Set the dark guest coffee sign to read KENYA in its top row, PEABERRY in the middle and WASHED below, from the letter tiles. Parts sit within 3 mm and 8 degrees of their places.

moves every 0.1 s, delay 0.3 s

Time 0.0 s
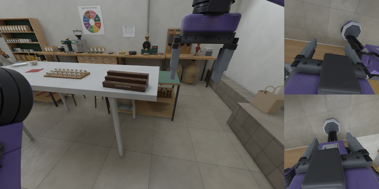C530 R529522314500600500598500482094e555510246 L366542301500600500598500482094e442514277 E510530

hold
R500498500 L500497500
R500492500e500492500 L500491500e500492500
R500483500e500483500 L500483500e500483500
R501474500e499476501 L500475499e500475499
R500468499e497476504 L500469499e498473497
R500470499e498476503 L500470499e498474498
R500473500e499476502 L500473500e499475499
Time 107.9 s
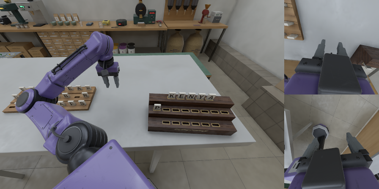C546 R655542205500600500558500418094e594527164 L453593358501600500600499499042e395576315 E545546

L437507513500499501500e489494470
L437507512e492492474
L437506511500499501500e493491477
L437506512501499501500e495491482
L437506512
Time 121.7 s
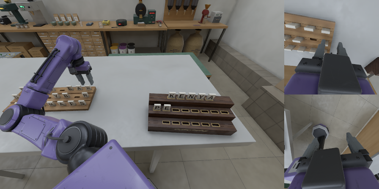C546 R655542205500600500558500418094e594527164 L412599372501600499600499503042e388581301 E545546

L476508506500498501500e499498497
L487507503e499498497
L495504502e500501499
Le500501499
L500500500
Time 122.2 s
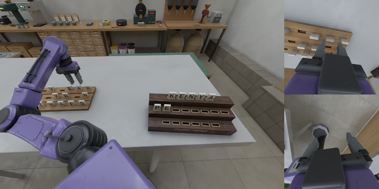C546 R655542205500600500558500418094e594527164 L395602376501600500600499505042e387579299 E545546

hold
hold
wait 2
L500508500e499501496
L500516499e499505495
L499521499e499507494
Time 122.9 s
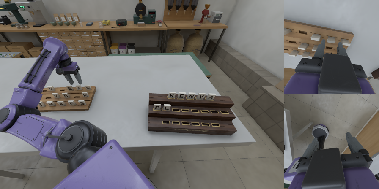C546 R655542205500600500558500418094e594526164 L394603377500600500600500505042e387578299 E545546

L500519500e500509496
L500514500e500506497
L500509500
hold
hold
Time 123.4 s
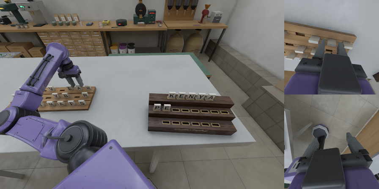C546 R655542205500600500558500418094e594526164 L394609377500600500600500505042e387581297 E545546

hold
L500500500501500500472
hold
hold
hold
